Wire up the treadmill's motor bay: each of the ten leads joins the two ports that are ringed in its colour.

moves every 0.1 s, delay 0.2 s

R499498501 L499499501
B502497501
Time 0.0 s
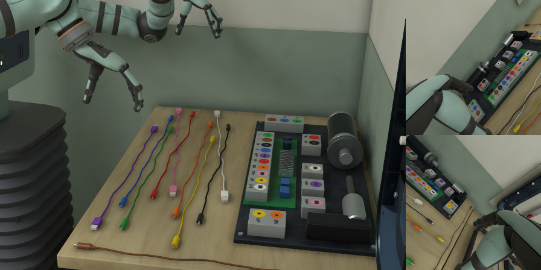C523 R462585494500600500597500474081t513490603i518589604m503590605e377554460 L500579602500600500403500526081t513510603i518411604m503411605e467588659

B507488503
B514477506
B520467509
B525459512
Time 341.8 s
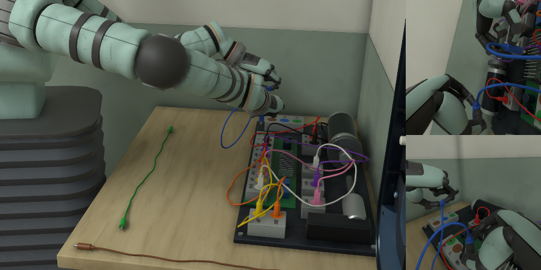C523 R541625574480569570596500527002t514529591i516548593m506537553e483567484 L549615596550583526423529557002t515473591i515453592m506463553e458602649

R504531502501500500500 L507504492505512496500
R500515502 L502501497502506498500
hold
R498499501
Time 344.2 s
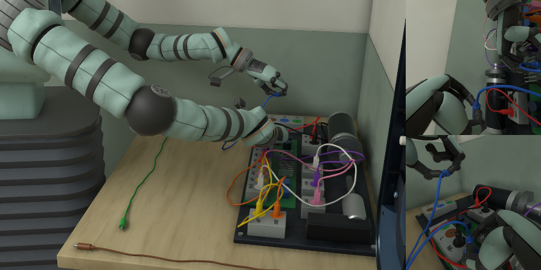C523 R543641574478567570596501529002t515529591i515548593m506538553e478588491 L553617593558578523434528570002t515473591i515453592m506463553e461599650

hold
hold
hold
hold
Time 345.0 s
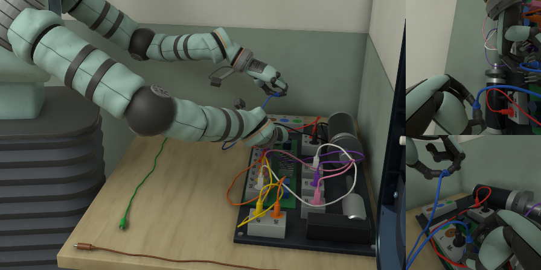C523 R543642574478567570596501529002t515529591i515549593m506538553e478588491 L553617593558578523434528570002t515473591i515453592m506463553e461599650

R498499501t501508495i501493494m500498506
R498498501t500497499i499504498m499500507
R498498501499500499500t500496499i499506498m499500506
R498496502494500497500i499506499m499501505
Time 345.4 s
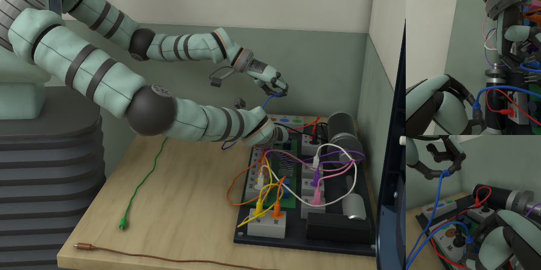C523 R543642574478568570596502529001t515529590i515549592m506537558e478587491 L553617593558578523434528570002t515473591i515453592m506463553e461599650

R498494502488500496500t500497500m500500504e519462505
R498494502486500496500t500499500i500501500m500500504
R498494501486500496500m500500503e518458513
R497495501485500496500m500499500e509478509
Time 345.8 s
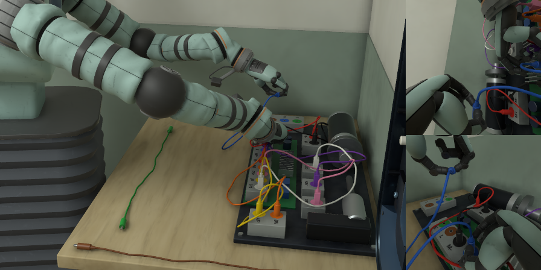C523 R543641574481578560596501529008t515525590i515555591m505537563e485573493 L553616592558578523434528570002t515473591i515453592m506463553e461599650

R497495501485500495500m500500499
R497494502486500495500
R497495502486500495500m500500499
R498495502486500495500
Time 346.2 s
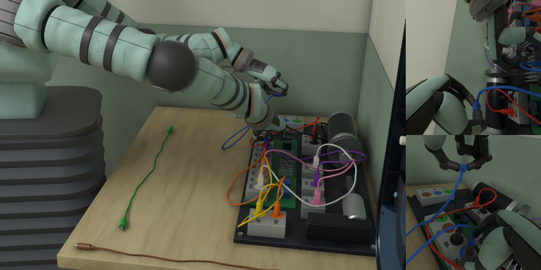C523 R543640574487590542596500529008t514525590i515554591m505537563e487568495 L553617593558578523434528570002t515473591i515453592m506463553e461599650

R498495502487500496500
R499497501492500498500
R499498501
hold
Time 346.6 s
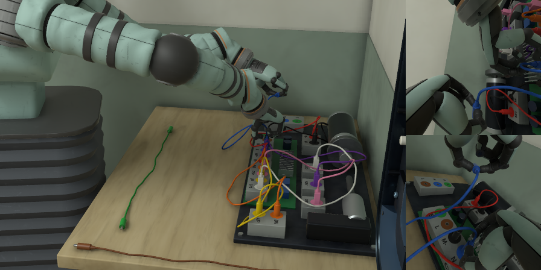C523 R543639574493596525596500529008t514525590i515554591m505537563e489566498 L553617593558578523434528570002t515473591i515453592m506463553e461599650

hold
hold
hold
R498499501
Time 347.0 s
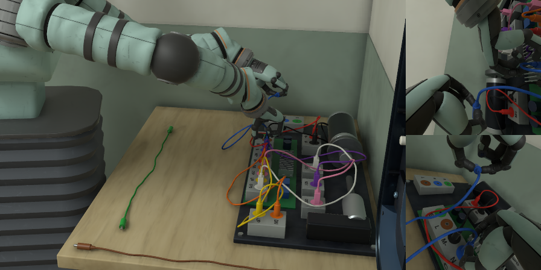C523 R543639574493596525596500529008t514525590i515554591m505536563e489566498 L553617593558578523434528570002t515473591i515453592m506463553e461599650

hold
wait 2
R500498500t500504501i500496501
R500498500499501499500
Rt500504500i500495500
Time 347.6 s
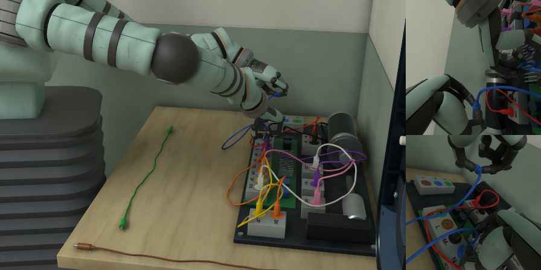C523 R543639575492596525596500529008t514525590i515554591m505536563e489566499 L553617593558578523434528570002t515473591i515453592m506463553e461599650

hold
R499498500
Rt500499500
Rt500503498i501494497m500500499
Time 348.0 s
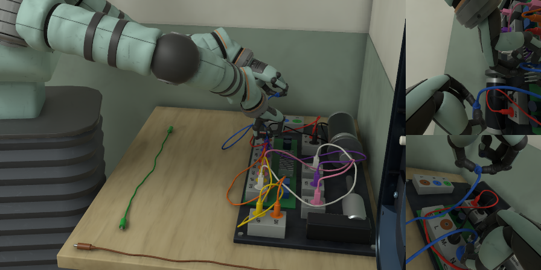C523 R543639575493597524596499528001t515529590i515549592m505536562e489566499 L553617593558578523434528570002t515473591i515453592m506463553e461599650

Rt500501500i500499500m500501500
Rt501504498i501496498m500500499
Rt501509496i501492496m500500497
R499499500t500500501i500501501m500500501
R498500500i500502501
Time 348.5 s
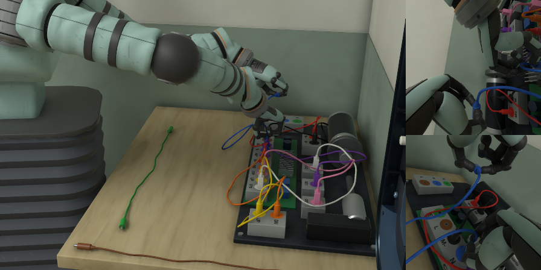C523 R543639575493597525596499528000t515531589i516547591m505536561e489566499 L553617593558578523434528570002t515473591i515453592m506463553e461599650

R498501499m500500502
R498501499
R498501499
R498503500
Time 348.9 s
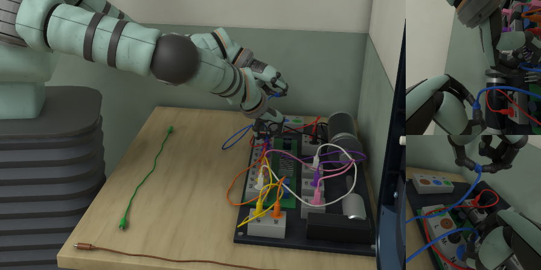C523 R543639574493597525596499528000t515531590i516548592m505536562e489566499 L553617593558578523434528570002t515473591i515453592m506463553e461599650

R499504500
R499506500
R499508500t499499502
R499510499i499499501
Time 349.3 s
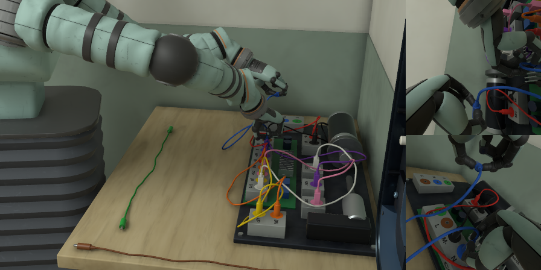C523 R543640574494597525596499528000t515532589i516549591m505536562e489567499 L553616593558578523434528570002t515473591i515453592m506463553e461599650

R500508499
Rt499499503
Ri499500502
Rt499499504
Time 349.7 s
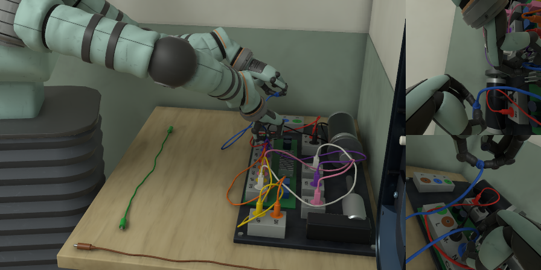C523 R543641574494597525596499528000t515531589i515548591m505536562e488568499 L552616593558578523434528570002t515473591i515453592m506463553e461599650

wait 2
R499503500t499491504i498508502
R499498500500500500500t499488504i498511502
R499498500t499486503i498512501
R498496500t499491501i499505499
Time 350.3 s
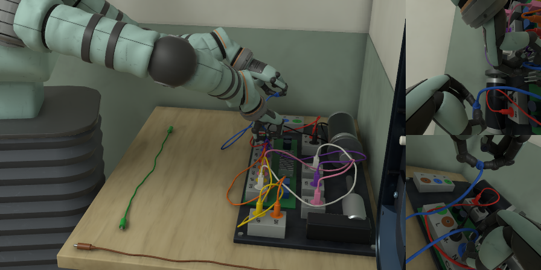C523 R543640574494597525596499528005t514527591i514553593m505536562e488567499 L553617593558578523434528570002t515473591i515453592m506463553e461599650

R498486498t500500498i500499499 L498495501494496501500
R498478497e502484496 L498493503488492503500
R499475495t500503498 L499494504486491504500
R500475493 L501496505485491504500
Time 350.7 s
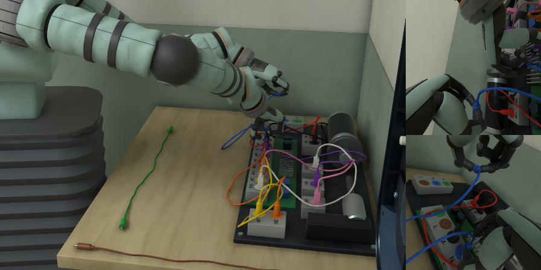C523 R543636574494597525596499528014t514521592i514557592m505536562e489564497 L553616593555582519430532563002t515473591i515453592m506463553e460600649

R500476492t500501499 L502498507485490504500
R500477491 L502498508486490503500
R498480487499501500500 L502497509486490503500e497504499
R496484485498501499500 L502498511486490504500
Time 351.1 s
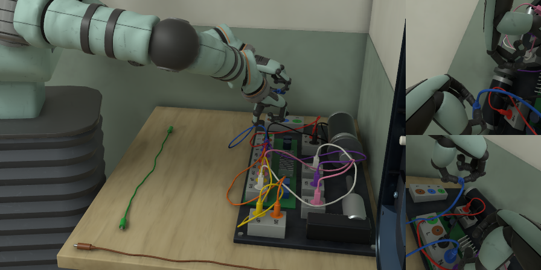C523 R543626570494597525596499528012t514522590i514557592m505536562e488557492 L554615596548588507420540544002t515473591i515453592m506463553e458603647

R493489486498501499500 L502499512486491504500
R492491489499503499500 L502500512485491503500
R496490496501504498500 L503499513485490503500
R502489503504504497500 L503499514486490504500
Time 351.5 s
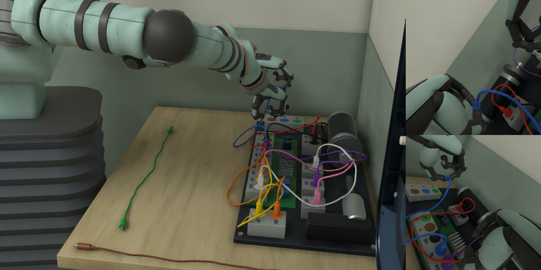C523 R541621564496597523597498525012t514522590i514557592m505536562e487553486 L555615600542590494413543523002t515473591i515453592m506463553e456605647

R506489508506505497500 L503498514486491504500
R509490511506505497500 L503498515486491503500
R512491514506505497500 L503497515485490503500
R514492516506505496500 L503496515485490504500
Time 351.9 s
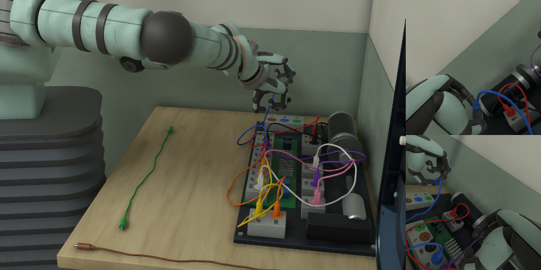C523 R544617567502595530598492518012t514522590i514557592m505536562e487554487 L557615606539590480408540501002t515473591i515453592m506463553e454607646

R515494516506505496500e505507515 L503497515486491504500
R515495516506504497500 L503498515486491504500e501498504
R515496517506504497500 L503498514486490504500e501496509
R515497517505505497500 L502500514486490503500
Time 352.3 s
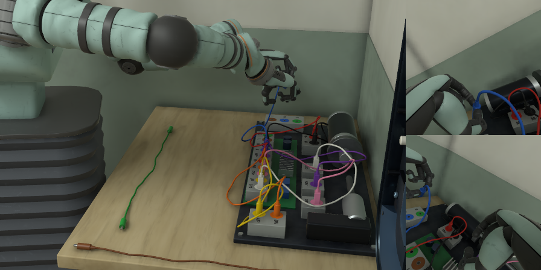C523 R551614574509592538599487510012t514522590i514557592m505536562e488557493 L559615612537586465408532479002t515473591i515453592m506463553e454608646

R515498516505505497500 L502506513486491503500
R515498516506504496500 L502511512485491504500
R514500516506504496500 L502516511485490504500
R514501515506505496500 L501520510486490503500e496503501
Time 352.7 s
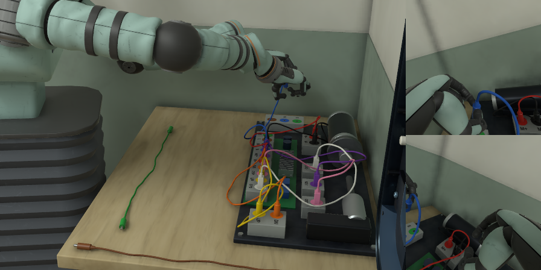C523 R559614582515588545598482502012t514522590i514557592m505536562e490562500 L560617617539579452410520460002t515473591i515453592m506463553e453608647

R512503513506505496500 L501521510486491503500e497501506
R510503511507505496500 L501521510486491504500e498501502
R506504508507505497500 L501528508490493503500
R503504505506505497500 L500533506495496501500
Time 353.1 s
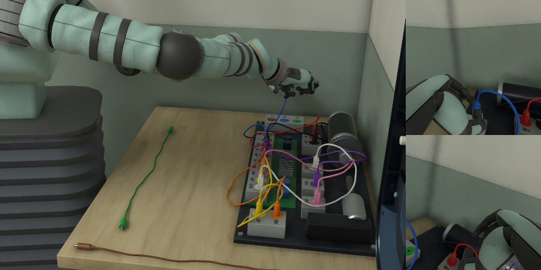C523 R565615588523583552597477493012t514522590i514557592m505536562e490568508 L561627621542569441417504445002t515473591i515453592m506463553e451610647

R501503501 L499522503498499500500
R500500499501501498500 L499506501
hold
R498498500
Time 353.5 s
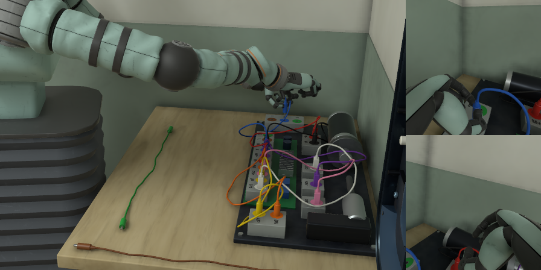C523 R567617589528579555596475487012t514522590i514557592m505536562e489573509 L562637623543566439418501442002t515473591i515453592m506463553e450611647

hold
hold
L499502499502500500500
L499506499504499500500e503498501
L499506499e503497504
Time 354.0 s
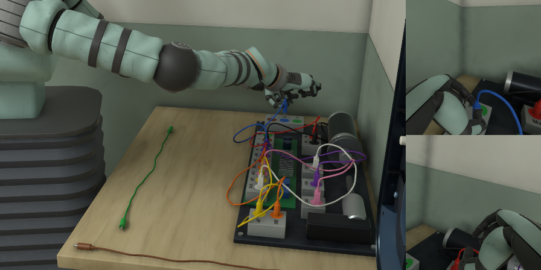C523 R567617589528579555596475487012t514522590i514557592m505536562e489573509 L562637623543567440418501442002t515473591i515453592m506463553e450611646

L499504500501500499500e503497504
L499503500
L499502500
L499501499
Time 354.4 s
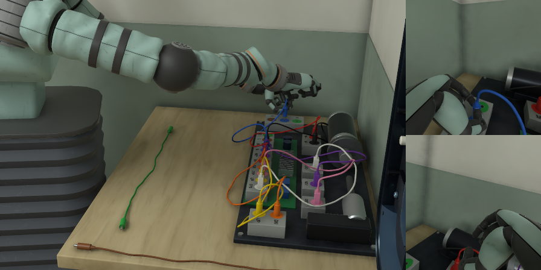C523 R567617589528579555596475487012t514522590i514557592m505536562e489573509 L562640623544569442419503442002t515473591i515453592m506463553e450610648

L499501500
hold
hold
hold
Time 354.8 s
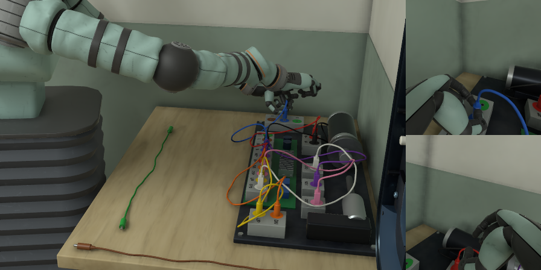C523 R567617589528579555596475487012t514522590i514557592m505536562e489573509 L562641623544568442419503442003t516473591i515453592m506463553e450610648

L499499499t500481488i504517487
hold
hold
hold
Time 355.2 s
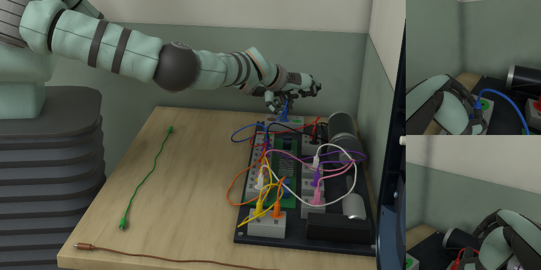C523 R567617589528579555596475487012t514522590i514557592m505536562e489573509 L562641623544569442419503442003t516473591i516453591m506463553e450610648

hold
hold
L499501500497500500500
L499503501495500499500t502474480i506523480
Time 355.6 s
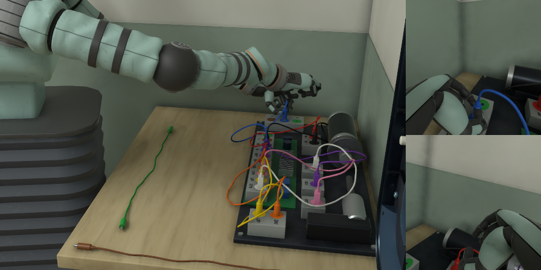C523 R567617589528579555596475487012t514522590i514557592m505536562e489573509 L562641623544569442419503442003t516473591i516453591m506463553e450610648

L499504501496500499500t502471477i506524477
L499504500t503470476i507526476
hold
L499503500
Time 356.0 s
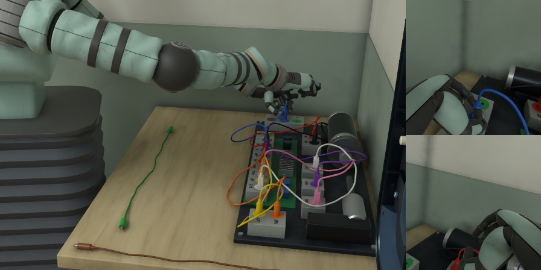C523 R566616589528579555596475487012t514522590i514557592m505536562e489573510 L562642623545565439419501442002t516473592i516453591m506463553e450610648

hold
L499503500
hold
hold
